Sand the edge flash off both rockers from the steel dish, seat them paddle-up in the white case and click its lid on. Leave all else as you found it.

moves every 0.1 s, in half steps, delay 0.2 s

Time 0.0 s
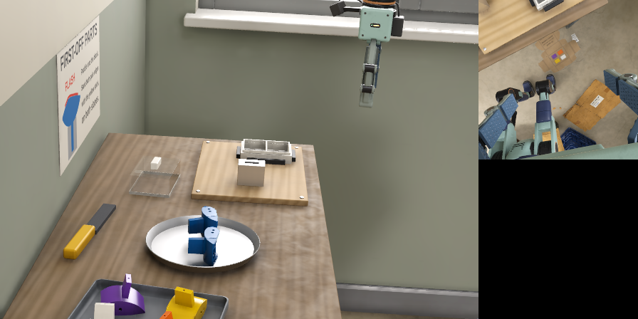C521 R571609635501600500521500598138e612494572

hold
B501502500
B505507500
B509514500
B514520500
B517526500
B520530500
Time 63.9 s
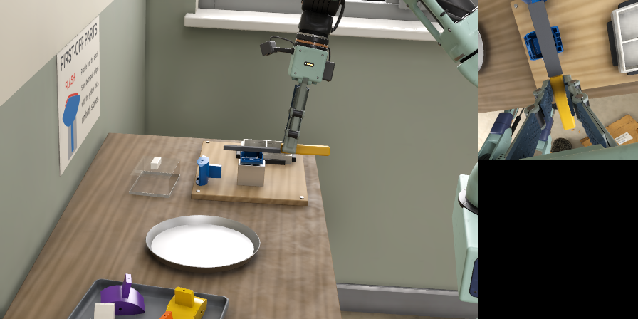C521 R533627613485596478502522597021e549516552

R452504494
R473504494
R509504495
R536502495
R547502496
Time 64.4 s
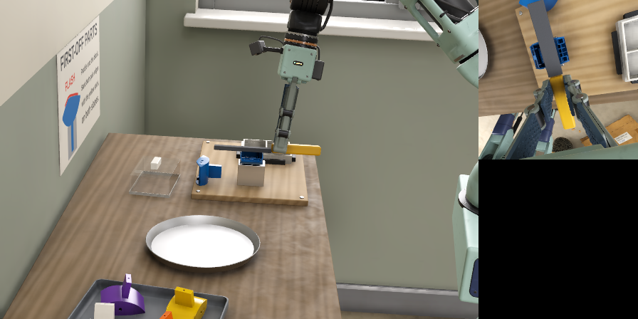C521 R527627612487597478502523597021e547517551

R526502496500500497500
R489502496
R463504497
R453506498
R462506496
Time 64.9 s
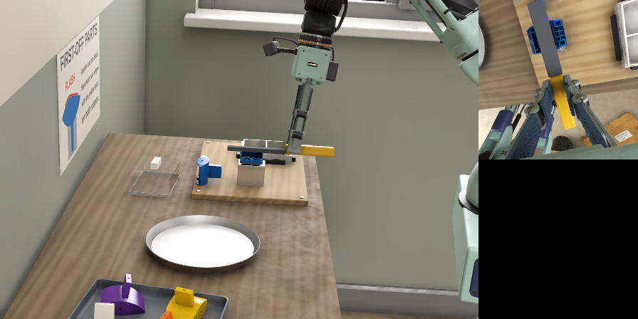C521 R533627611486597478502522597021e549515551

R479506497
hold
R497506497
hold
R508504493502500496500
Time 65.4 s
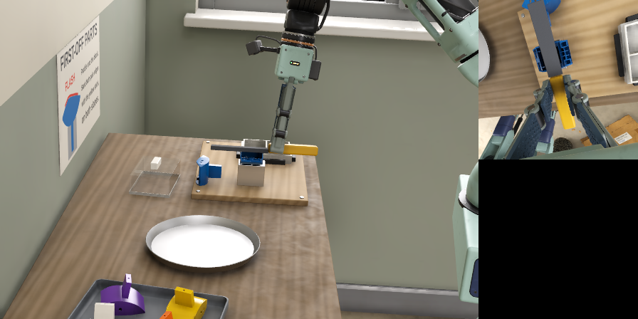C521 R526627611487597478502522597021e547517550

R525502489507500496500
R542502487512500495500
R548500488514500495500
R526502490516500494500
R491504492514498495500
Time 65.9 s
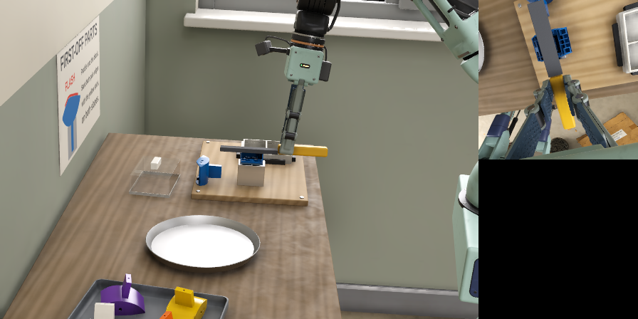C521 R531626609487598485502515599021e549513546

R462506493513498497500
R452506494514500495500
R472504492513500494500
R510504494512500495500
R537502494510500496500
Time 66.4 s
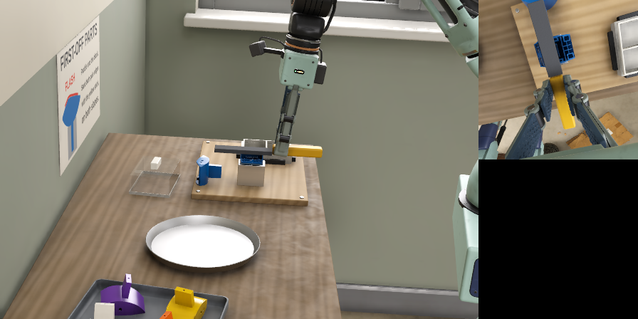C521 R527626608488599499502501600021e550508538

R549502495510500496500
R526502493513500497500
R491504492519500497500
R462504493523500496500
R452506494523500496500
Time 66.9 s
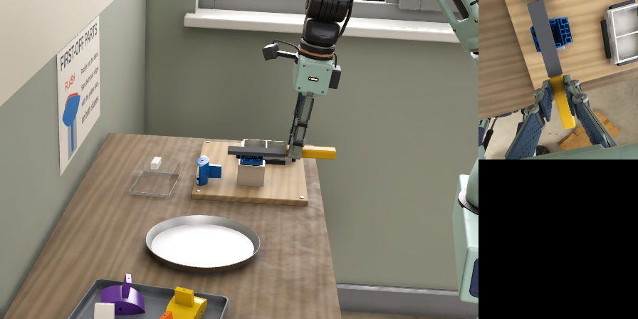C521 R533626606489599511502489599021e555503532

R473506494520502496500
R512504492516502497500
R537502491513500497500
R547500493513500497500
R524502495511502498500
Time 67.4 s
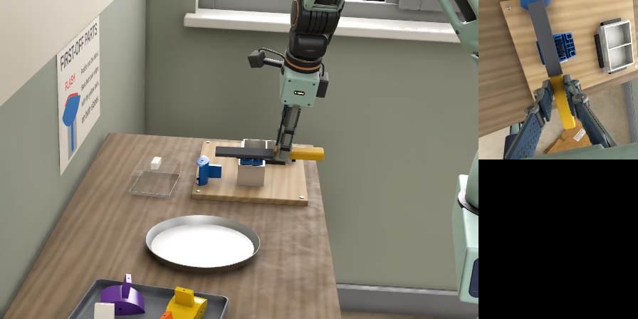C521 R529627604490595529502471596021e554502521

R487504498
R460506500
R452508502
R474506501
R513502499
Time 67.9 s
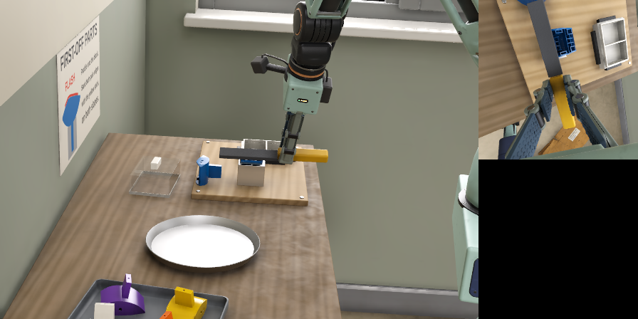C521 R528628603492593535503465594021e554502517

R538500498
R548498500
R526500499499500498500
R487504501
R462508502
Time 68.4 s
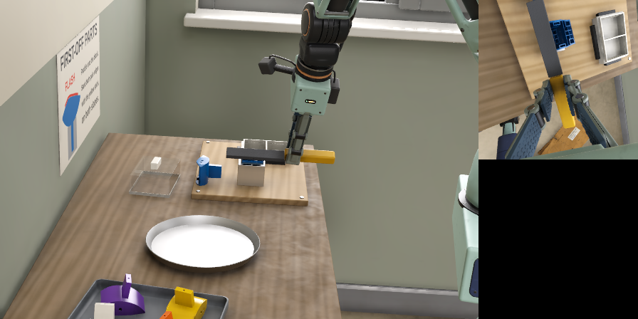C521 R534628603491593535503465594021e557500518

R453508501
R462508502
hold
hold
hold
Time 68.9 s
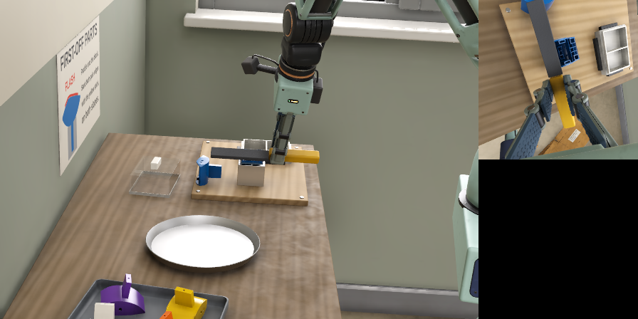C521 R525628603492593535502465594021e552504517

R498502501
R498494501497500500500
R496480493494498505500
R494470484489498515500
R489472469478496527500
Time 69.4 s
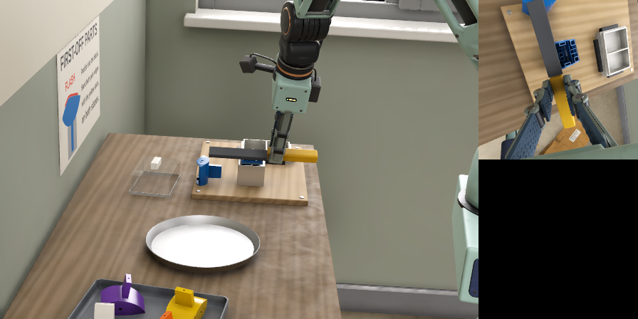C521 R525627603491594534502466594021e552504517

R484476458469494538500e592456560
R482476455467492542500
R480478456469492540500
R482484468477494531500
R487490479483496520500
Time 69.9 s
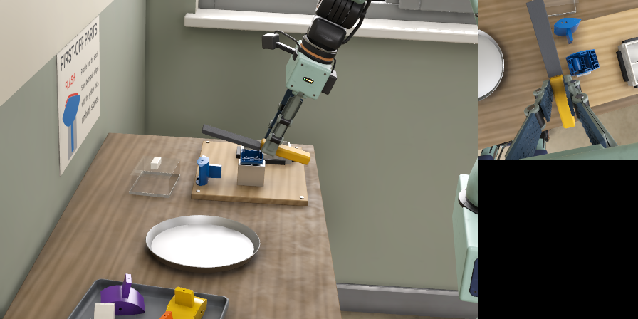C521 R521620593462592511504490599021e571494528

R494496490492498509500
R499498496
hold
hold
R486504493501500492500
